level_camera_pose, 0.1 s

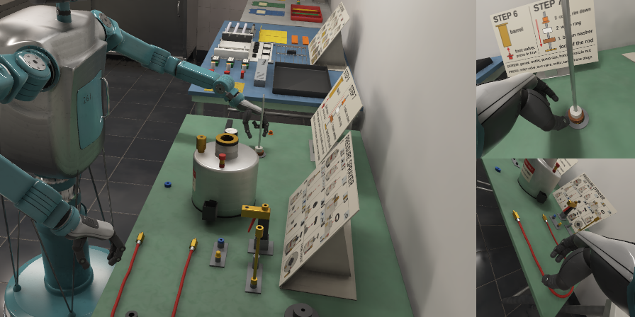R -267 754 862, 0 100 0, 91 0 42, 40, tips 15 19 124, 23 74 125, 6 74 125. L 123 802 1668, 16 87 -46, -97 5 -25, 25, tips 15 -19 124, 16 -74 125, 7 -44 74. Base. Camera 868, 3 48 88, 100 -6 0
R433688466500600500591500542040t500500500i500500500m500500500 L531700667516587454403505475025t500500500i500500500m500500500 B500500500

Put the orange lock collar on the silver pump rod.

R434688466500600500591500542040 L531701667516587454403505475025t501501500m499501500 B523514500
